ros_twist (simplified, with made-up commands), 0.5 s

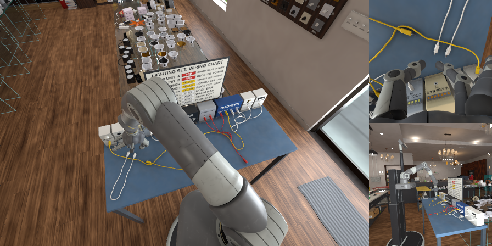R 451 488 86, 2 12 -99, -11 99 12, 23, tips 0 -24 176, 30 125 157, 0 22 178, -30 125 157. Base. Head 5 54. Camera 13 164 968, 58 5 -81, 9 -100 0

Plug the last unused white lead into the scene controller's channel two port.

twist: {linear: {x: -0.043, y: 0.050, z: -0.031}, angular: {x: -0.24, y: -0.02, z: -0.12}}
gripper: {position: 0.023}
thumb: {thumb_x: 0.000, thumb_y: 0.000, thumb_z: 0.000}
index: {index_x: 0.000, index_y: 0.000, index_z: 0.000}
middle: {middle_x: 0.000, middle_y: 0.000, middle_z: 0.000}
ring: {ring_x: 0.000, ring_y: 0.000, ring_z: 0.000}
cmd_vel: {linear: {x: 0.000, y: 0.000}, angular: {z: 0.000}}
head: {pan: 0.00, tilt: 0.00}
